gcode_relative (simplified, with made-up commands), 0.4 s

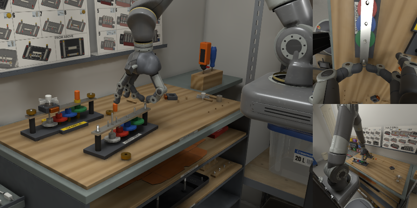R 502 120 992, 1 -10 -100, 100 6 0, 7, tips 0 -18 158, 30 95 177, 0 12 160, -30 97 176. Base. Camera -183 1071 1375, 53 -79 -32, -82 -57 4

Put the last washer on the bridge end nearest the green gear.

G91 G1 X-0.5 Y1.0 Z-4.1 A0.0 B0.0 C0.0 S0.0
